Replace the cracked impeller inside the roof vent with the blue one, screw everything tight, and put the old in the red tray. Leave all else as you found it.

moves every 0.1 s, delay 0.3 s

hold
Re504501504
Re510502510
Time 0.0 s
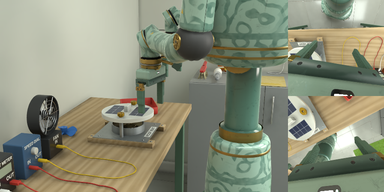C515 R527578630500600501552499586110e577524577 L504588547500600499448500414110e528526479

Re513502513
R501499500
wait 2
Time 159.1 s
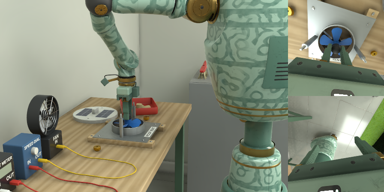C515 R650637692500600501597499525110e654586619 L482615603500600500547500588027e465504560

L501500500501558500500
L501500500501559500500
L501500500501555500500
L500500500500534499500
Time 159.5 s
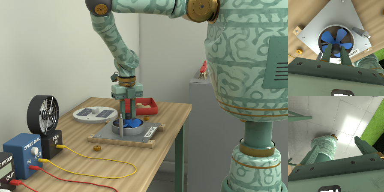C515 R650637692500600501597499525110e654586619 L482615603500600500596501530027e465504560

hold
hold
hold
L500500499500475499510
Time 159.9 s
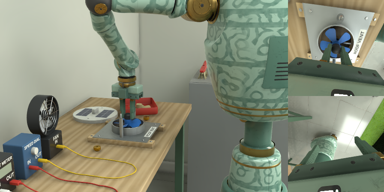C515 R650637692500600501597499525110e654586619 L482615603499600500590500457027e465504561

L500500499500451499509
L500500500500442500500
L501500500500442500500
L501499500500442500500
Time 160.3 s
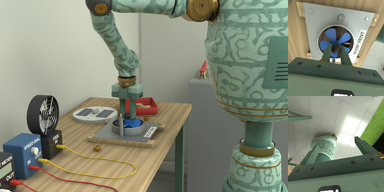C515 R650637692500600501597499525110e654586619 L482615603500600500598500481036e465504561

L500499500500442500500
L500500500500441500500
L500500500500441499500
L500500500500442499500
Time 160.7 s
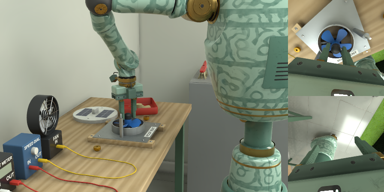C515 R650637692500600501597499525110e654586619 L482615603500600500577500564036e465504560

L500499499499442500500
L501499499499442500500
L501500500500442500500
L500500500500441500500
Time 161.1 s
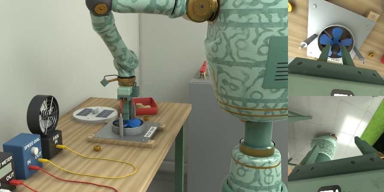C515 R650637692500600501597499525110e654586619 L482615603500600501509499600036e465504560

L500500500500442500500
L500500500499442500500
L501499500500441499500e501503497
L500499500500441500500
